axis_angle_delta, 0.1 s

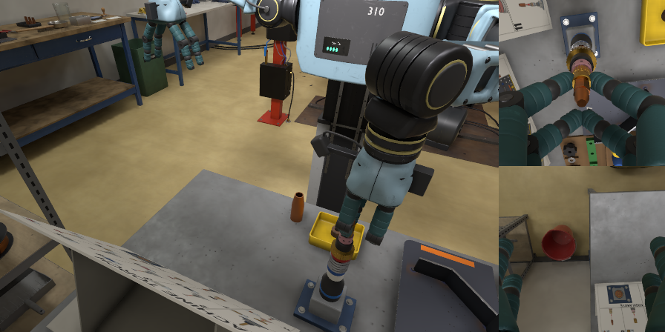R 365 -372 347, 0 0 -100, 0 100 0, 112, tips 19 -66 131, 19 66 131, -19 66 131, -19 -66 131. L 593 142 238, 0 0 -100, -99 11 0, 9, tips 19 12 130, 19 -13 130, -19 -5 127, -19 5 127. Base. Camera 914 136 554, -71 -39 -59, -48 88 0

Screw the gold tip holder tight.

right position: 0.0 0.0 0.0; thumb: 0.0 0.0 0.0; index: 0.0 0.0 0.0; middle: 0.0 0.0 0.0; ring: 0.0 0.0 0.0
left position: 0.3 -0.1 0.0; rotation: 0.01 0.00 -1.00 7.6; gripper: 0.0; thumb: 0.0 -1.9 -0.9; index: 0.0 2.8 -1.6; middle: 0.0 2.1 -1.3; ring: 0.0 -2.0 -1.3
base: 0.0 0.0 0.0
